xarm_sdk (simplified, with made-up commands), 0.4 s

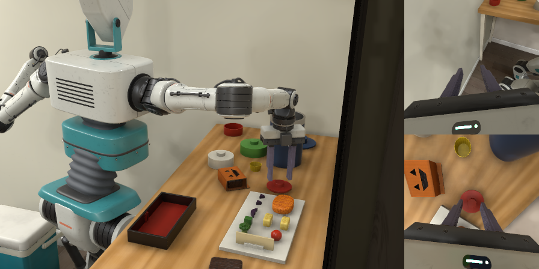R 272 -536 44, 0 0 -100, 68 -73 0, 52. L 301 380 134, 51 -43 -74, -64 -77 0, 52. Base. Camera -935 -1092 707, 76 54 -37, 58 -82 0
right.set_servo_cartesian([272.0, -536.1, 44.4, -179.8, 0.2, 42.8])
right.set_gripper_position(343)
left.set_servo_cartesian([301.5, 380.2, 133.6, 179.9, -42.2, -39.9])
left.set_gripper_position(347)
base.move(0.0, 0.0, 0.0)

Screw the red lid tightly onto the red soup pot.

right.set_servo_cartesian([272.5, -536.6, 24.4, -180.0, 0.1, 42.8])
left.set_servo_cartesian([301.4, 380.3, 133.5, 179.9, -42.2, -39.9])
base.move(-0.3, 0.0, 0.0)
